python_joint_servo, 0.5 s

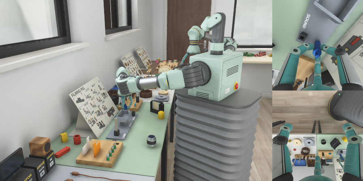R joints 114 71 -87 118 -124 139 87, 366 -370 318, 0 0 -100, 0 100 0, 142, tips 0 -82 147, 71 41 147, -71 41 147. L joints 75 18 -76 67 -143 113 99, 599 117 74, -2 -1 -100, 0 100 -1, 22, tips 0 17 147, 17 -10 147, -18 -10 147. Torso joints 432. Base. Camera -498 1171 670, 65 -70 -30, -73 -68 -2
right.servo_j([1.986, 1.242, -1.511, 2.066, -2.158, 2.424, 1.527])
right.gripper.move(0.142)
right.move_thumb(0.000, -0.082, 0.147)
right.move_index(0.071, 0.041, 0.147)
right.move_middle(-0.071, 0.041, 0.147)
left.servo_j([1.309, 0.317, -1.334, 1.162, -2.488, 1.967, 1.736])
left.gripper.move(0.022)
left.move_thumb(0.000, 0.017, 0.147)
left.move_index(0.017, -0.010, 0.147)
left.move_middle(-0.018, -0.010, 0.147)
torso.move(0.432)
base.move(0.000, 0.000, 0.000)

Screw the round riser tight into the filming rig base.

right.servo_j([1.986, 1.243, -1.511, 2.066, -2.158, 2.424, 1.526])
left.servo_j([1.310, 0.320, -1.340, 1.169, -2.476, 1.954, 1.685])
left.gripper.move(0.004)
left.move_thumb(0.000, -0.008, 0.132)
left.move_index(-0.015, 0.009, 0.123)
left.move_middle(0.014, 0.008, 0.124)
